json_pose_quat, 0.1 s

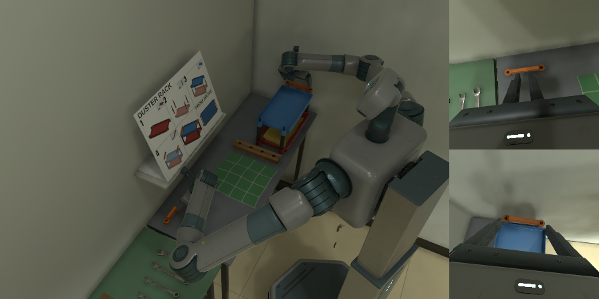R 715 -453 225, 20 -56 -81, -94 -33 0, 121. L 586 383 86, 48 19 -85, 35 -93 0, 20. Base. Camera -320 914 1474, 53 -45 -72, -66 -75 -1
{"right": {"position": [0.715, -0.453, 0.225], "rotation": [0.179, 0.776, -0.549, 0.254], "gripper": 0.121}, "left": {"position": [0.586, 0.383, 0.086], "rotation": [0.049, -0.947, -0.173, -0.265], "gripper": 0.020}, "base": [0.000, 0.000, 0.000]}

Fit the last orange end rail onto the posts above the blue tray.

{"right": {"position": [0.714, -0.452, 0.225]}, "left": {"position": [0.592, 0.385, 0.076], "gripper": 0.060}}
